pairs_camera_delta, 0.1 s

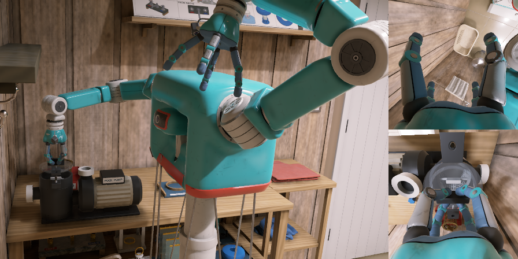R -521 118 1433, -6 97 24, -90 -16 41, 16, tips 0 -14 122, 15 0 122, 0 15 123, -16 0 122. L 16 -100 739, -37 93 -7, 5 9 99, 126, tips 0 73 123, 73 0 123, 0 -73 123, -73 0 123. Base. Camera 709, 6 -97 -23

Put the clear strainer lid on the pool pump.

R: position x=-1 y=+9 z=+2 grip=-15 thumb thumb_x=+0 thumb_y=+28 thumb_z=-21 index index_x=-37 index_y=+1 index_z=-33 middle middle_x=-1 middle_y=-40 middle_z=-36 ring ring_x=+38 ring_y=+1 ring_z=-34 | L: position x=+0 y=+0 z=+0 | base forward=+0 left=+0 turn_left=+0.0
